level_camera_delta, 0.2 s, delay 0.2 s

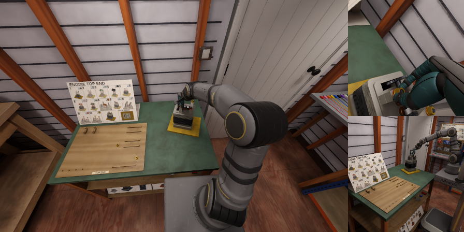R 41 518 530, 0 100 0, -29 0 96, 2, tips 13 28 105, 13 48 105, 5 37 59. Base. Camera 746, 0 76 65, 100 0 0

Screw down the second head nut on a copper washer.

R500500499500500500505t494497500i506503500m500500499 B500500500
